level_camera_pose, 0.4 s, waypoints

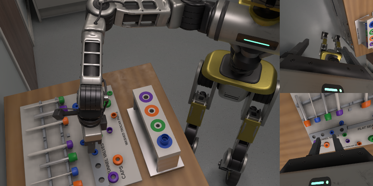R -155 782 422, -14 99 -8, -25 4 97, 39. L 414 528 417, 0 100 0, -93 0 37, 110. Base. Camera 910, 0 79 62, 100 0 0
R461696356486599492475504597039 L604632354500600500407500537110 B500500500

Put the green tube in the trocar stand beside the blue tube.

R445708355450585484469500595039 L603632354
